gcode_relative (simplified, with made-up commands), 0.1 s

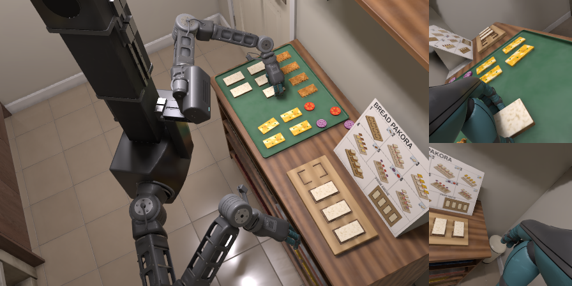R 451 -251 1134, 0 0 -100, 100 0 0, 96, tips 15 -12 123, 21 106 124, 4 106 125, -13 107 122. L 325 551 818, 0 0 -100, -60 80 0, 47, tips 15 -16 124, 24 -77 125, 6 -78 125, -10 -41 64. Base. Camera 541 -691 2404, -23 49 -84, 97 21 -14

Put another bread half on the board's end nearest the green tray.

T2 G91 G1 X0.2 Y0.1 Z0.7 A0.0 B0.0 C0.0 S29.6
T2 M100 (index) -0.4 1.9 -0.3
T2 M100 (middle) 0.2 1.9 -0.3
T2 M100 (ring) 0.0 0.0 -1.5
